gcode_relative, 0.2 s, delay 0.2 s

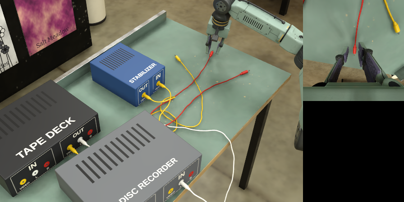R 677 -446 55, 12 -12 -99, 99 13 10, 28. Base. Camera 322 845 1038, 32 -64 -70, -90 -44 -1

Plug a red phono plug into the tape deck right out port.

G91 G1 X3.8 Y-3.0 Z-13.8 A1.8 B1.5 C-0.8 S27.5
